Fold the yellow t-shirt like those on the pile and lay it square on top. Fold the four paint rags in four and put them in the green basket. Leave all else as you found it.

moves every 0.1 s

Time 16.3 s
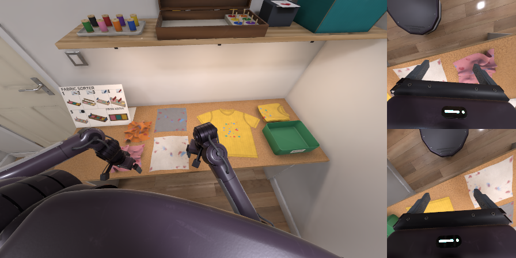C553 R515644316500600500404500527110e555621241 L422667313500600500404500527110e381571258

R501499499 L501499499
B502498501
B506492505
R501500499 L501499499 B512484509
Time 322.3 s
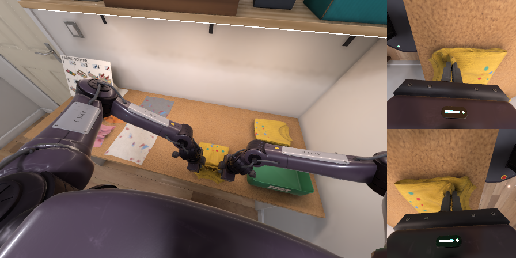C553 R541668310482596519473514405004e616567271 L515668317525597507525486596003e435560327

hold
R499499499500501500500
hold
R500500499500500500510 L500499499500500500510
R500500499500500500503 L500499499500500500503
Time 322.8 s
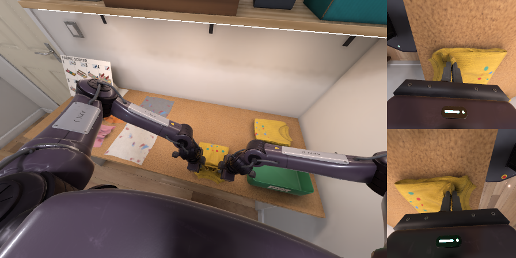C553 R540668310482596519472514405004e616567271 L515668317525597507525487596003e435560327

R500500499499500500511 L500500498500500500511
R499500498
R499500497499500500522 L499500497499500500513
R499500495498499501500 L498500495497501501500
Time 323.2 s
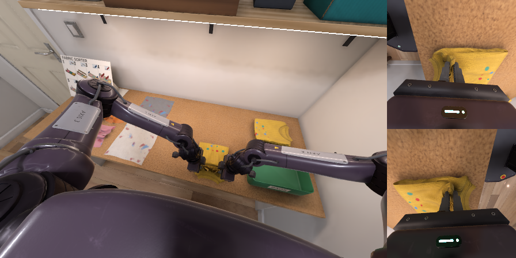C553 R540668309482597518472513405015e615567272 L515668316525597506525487596004e435560327

R499500494497499501516 L498501494497501501526
R499500494496500501500 L499500494497500501500
R498500494496500501500 L498500494496500501504
R498500495497500501500 L498500495496501501500
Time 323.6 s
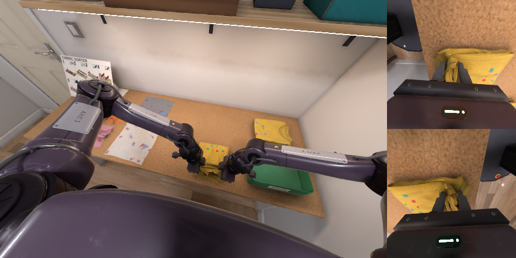C553 R540668307480597513473507404031e615567272 L514668314523597501526493596033e435561327

R498500495497500501503 L499500496
L500500496498500500500
R499500498499499500500 L499500497
hold
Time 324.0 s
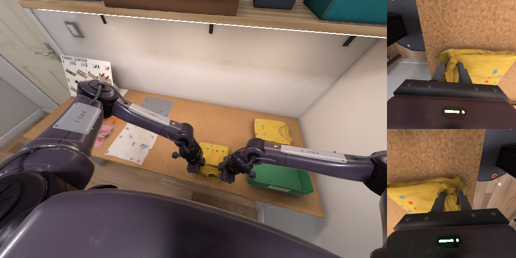C553 R539668306479597509473503404034e615567272 L514668313523597497526496596033e435561327

R499499499500500500500
R500499499
hold
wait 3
R499499498 L500499498500500501500
